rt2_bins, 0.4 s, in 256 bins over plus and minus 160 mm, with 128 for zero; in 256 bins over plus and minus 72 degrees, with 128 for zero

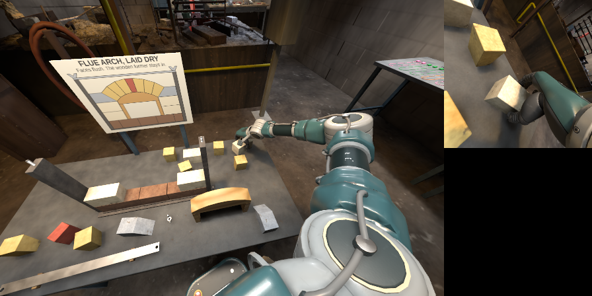R 590 -434 46, 3 -18 -98, 99 15 0, 57, tips 15 10 125, 23 82 126, 6 81 126, -10 40 66, -21 39 59. Base. Camera 122 -43 683, 58 -32 -75, -48 -88 0

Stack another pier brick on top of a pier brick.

0 128 128 132 128 128 128 159 131 161 119 127 112 125 128 113 123 128 128 126 129 128 125 128 128 128
